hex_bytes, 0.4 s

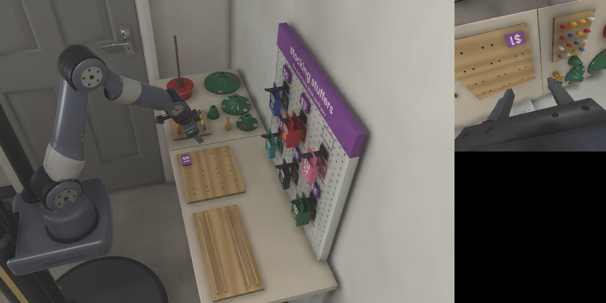R -117 1014 1117, 28 89 36, -35 -25 90, 69. Base. Camera 1177, 0 71 71, 100 0 0

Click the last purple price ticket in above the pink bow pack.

AB681FA889A8B02877603800800800
